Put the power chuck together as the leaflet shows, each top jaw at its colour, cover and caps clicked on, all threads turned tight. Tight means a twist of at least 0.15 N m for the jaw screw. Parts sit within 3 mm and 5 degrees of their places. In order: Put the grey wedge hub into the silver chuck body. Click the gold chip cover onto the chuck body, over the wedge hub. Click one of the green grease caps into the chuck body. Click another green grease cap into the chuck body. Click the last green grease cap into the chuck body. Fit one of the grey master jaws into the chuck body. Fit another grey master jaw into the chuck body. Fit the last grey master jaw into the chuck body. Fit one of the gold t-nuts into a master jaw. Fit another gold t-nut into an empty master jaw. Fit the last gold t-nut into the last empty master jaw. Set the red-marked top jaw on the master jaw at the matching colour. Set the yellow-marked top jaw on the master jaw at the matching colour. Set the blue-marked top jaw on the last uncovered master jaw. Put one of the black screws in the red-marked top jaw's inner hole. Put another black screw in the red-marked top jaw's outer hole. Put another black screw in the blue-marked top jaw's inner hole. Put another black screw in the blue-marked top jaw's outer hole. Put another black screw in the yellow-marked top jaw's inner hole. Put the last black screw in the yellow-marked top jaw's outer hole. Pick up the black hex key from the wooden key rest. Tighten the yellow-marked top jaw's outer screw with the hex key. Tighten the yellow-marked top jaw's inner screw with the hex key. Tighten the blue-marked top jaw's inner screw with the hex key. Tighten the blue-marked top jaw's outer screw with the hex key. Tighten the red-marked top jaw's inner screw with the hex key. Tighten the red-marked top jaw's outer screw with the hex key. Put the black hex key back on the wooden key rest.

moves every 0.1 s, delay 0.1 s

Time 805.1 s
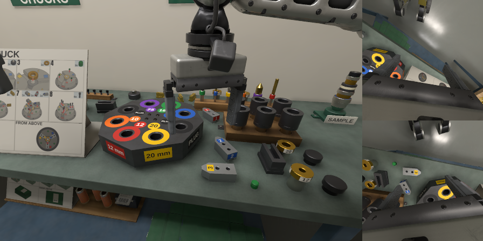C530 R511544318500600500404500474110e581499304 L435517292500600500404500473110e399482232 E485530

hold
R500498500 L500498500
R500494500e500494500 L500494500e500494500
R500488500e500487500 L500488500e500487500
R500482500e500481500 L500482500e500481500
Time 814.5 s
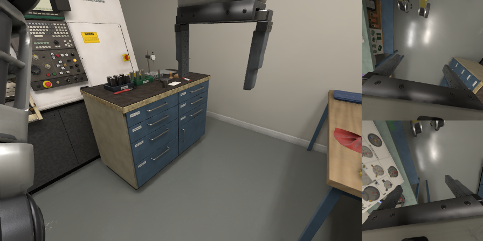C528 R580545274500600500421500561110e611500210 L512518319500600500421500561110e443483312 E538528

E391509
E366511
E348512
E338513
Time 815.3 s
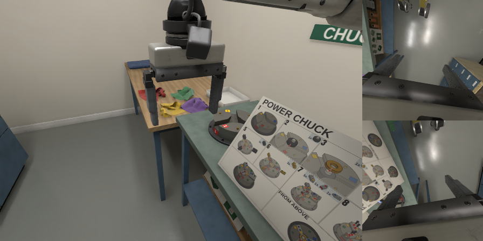C533 R495543319500600500410500457110e567498317 L425516279500600500410500457110e400481215 E475533

E410507
E443505
hold
hold
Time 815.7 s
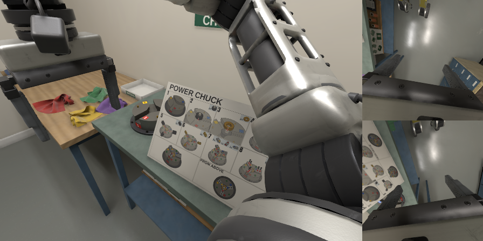C535 R457542308500600500437500423110e522498337 L410515242500600500437500422110e415480173 E450535

hold
hold
hold
hold
R503501511500506500497
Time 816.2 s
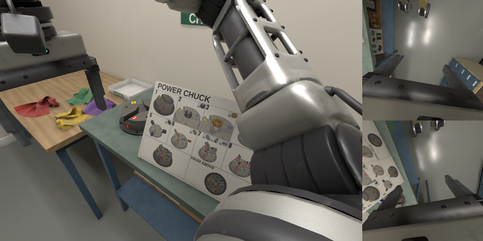C535 R454542306500600500440500420110e518498338 L410515238500600500440500420110e417480169 E447536

R506501525500514500491
R511502542501524501500
R514503554501531501494
R516503561501535501500e529509507
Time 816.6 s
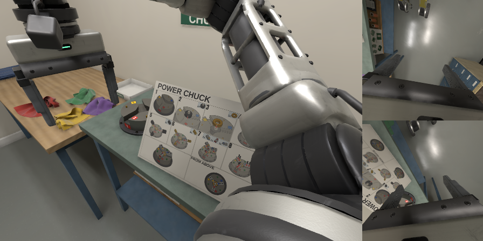C535 R458543322499600500418500443095e526501341 L410515238500600500440500420110e417480169 E447536

R518503563501537501494e527508505
R523503562501537501500e528510504
R529504560501537502494
R537503556501536502500
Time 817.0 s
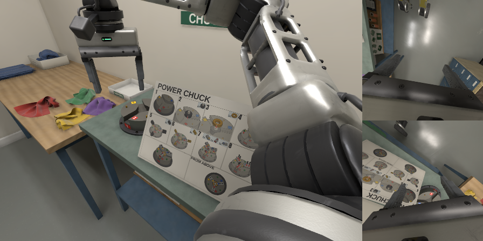C535 R466544346498600501401499488083e535504343 L410515238500600500440500420110e417480169 E447536

R543502551501535501494
R546503548501534501500
R548503547501533502494e531514497
R549503546500533502500e527512496
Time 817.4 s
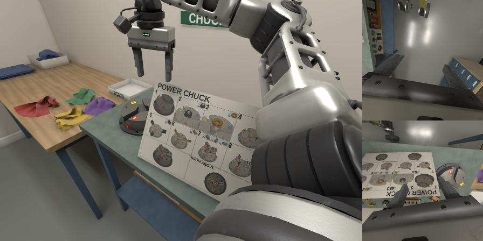C535 R484545368497600503408496539071e549511344 L410515238500600500440500420110e417480169 E447536

R549503545500533502495
R549504544500533502500
R550506542500532502496
R553511537500531502500
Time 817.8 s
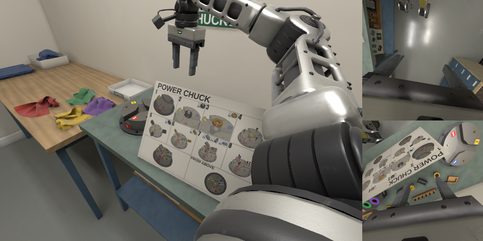C535 R505547387496600504438494578062e559517342 L410515238500600500440500420110e417480169 E447536

R557515531500531502500
R559519525500529502500
R559522520500528502496
R560524517500527501500
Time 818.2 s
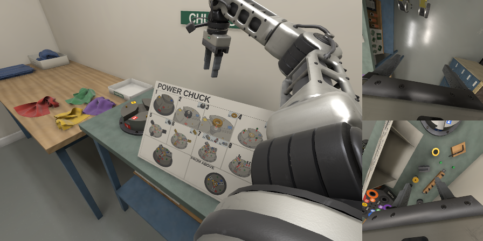C535 R530554400494600505478494597058e567524340 L410515238500600500440500420110e417480169 E447536

R560523514500527502500
R561523509500527502500
R562523505500527502500
R561526502500526502500
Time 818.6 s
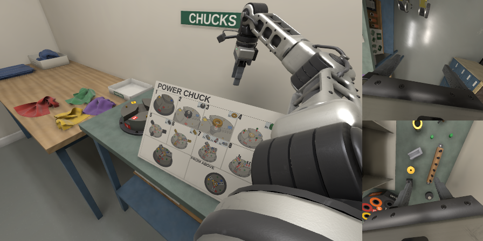C535 R556564405494600507519494598058e575533336 L410515238500600500440500420110e417480169 E447536

R559530500499524502500e511520490
R555537497499522502500e510523488
R550542494500521502500e511523488
R546547492500519501500e511520487
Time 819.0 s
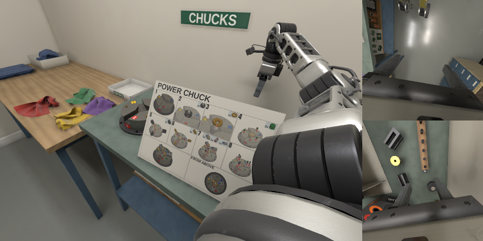C535 R581579405492599508552497585058e580542331 L410515238500600500440500420110e417480169 E447536

R543549491499517501500e507518489
R540547492499516501500
R536543492500515501500
R528532494500511501500
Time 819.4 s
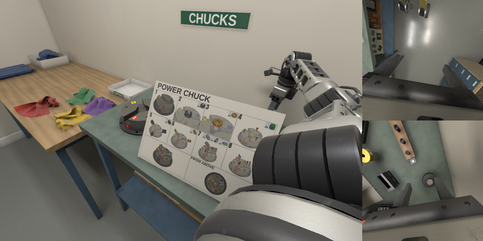C535 R599599401493599509573499569058e583549327 L410515238500600500440500420110e417480169 E447536

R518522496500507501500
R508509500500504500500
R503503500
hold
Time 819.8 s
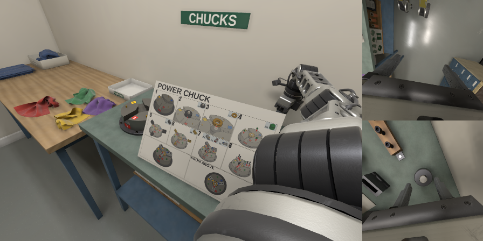C535 R605607400492599509579500561058e582549328 L410515238500600500440500420110e417480169 E447536

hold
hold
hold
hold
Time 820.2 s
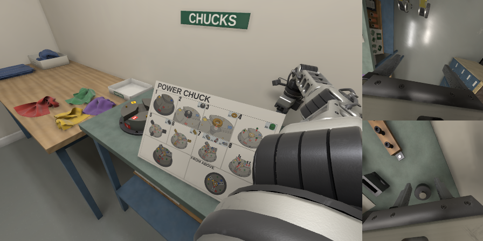C535 R606607400493599509579500561058e582549328 L410515238500600500440500420110e417480169 E447536

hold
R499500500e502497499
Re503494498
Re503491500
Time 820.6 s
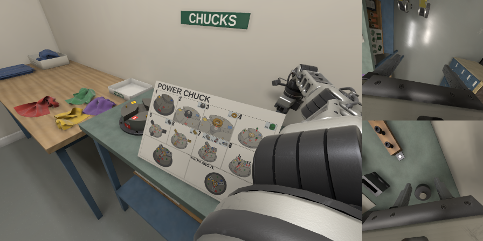C535 R605607400493599509579500561058e583549328 L410515238500600500440500420110e417480169 E447536

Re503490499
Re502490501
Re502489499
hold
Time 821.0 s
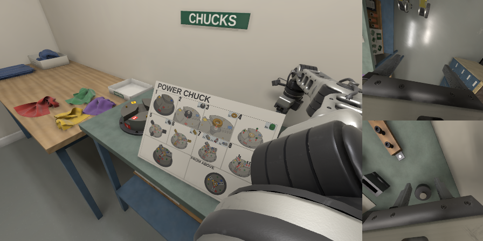C535 R605607400493599509579500561058e584545328 L410515238500600500440500420110e417480169 E447536

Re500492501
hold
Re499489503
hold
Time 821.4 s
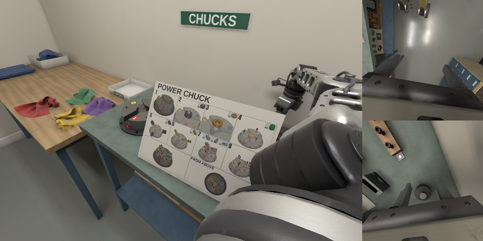C535 R605607400493599509579500561058e584542328 L410515238500600500440500420110e417480169 E447536

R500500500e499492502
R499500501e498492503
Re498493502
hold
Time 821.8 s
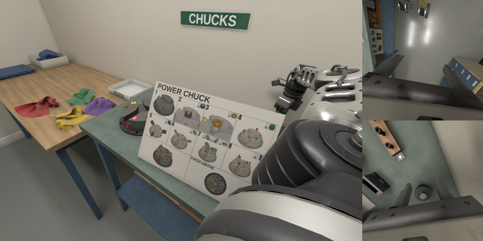C535 R605607400493599509579500561058e583538329 L410515238500600500440500420110e417480169 E447536

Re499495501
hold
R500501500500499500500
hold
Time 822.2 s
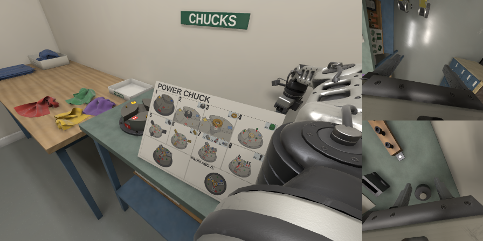C535 R605607400493599509579500561058e583536330 L410515238500600500440500420110e417480169 E447536

hold
hold
R504503492497500498500
R507507485494500496500
R508508484494500495500
